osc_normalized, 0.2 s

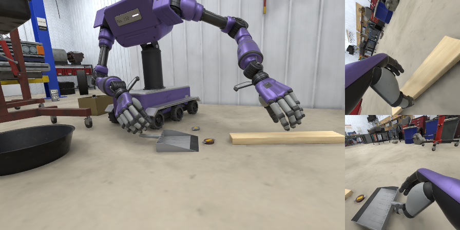R 523 389 124, -31 59 -75, 88 47 0, 56, tips 26 41 217, 36 122 219, 7 123 219, -22 124 213, -48 127 191. L 164 1014 107, -19 38 -91, -87 -49 -2, 118, tips 26 -10 218, 37 -154 220, 7 -154 220, -22 -155 213, -48 -156 191. Camera 1253 1109 371, -79 -58 -20, -58 81 -6

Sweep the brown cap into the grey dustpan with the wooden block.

[-0.002, 0.005, -0.012, -0.001, 0.001, 0.007, 0.33, 0.000, 0.000, 0.000, 0.000, 0.000, 0.000, 0.000, 0.000, 0.000, 0.000, 0.000, 0.000, 0.000, 0.000, 0.000, -0.002, 0.002, -0.017, 0.000, 0.000, 0.000, -0.40, 0.000, 0.000, 0.000, 0.000, 0.000, 0.000, 0.000, 0.000, 0.000, 0.000, 0.000, 0.000, 0.000, 0.000, 0.000]
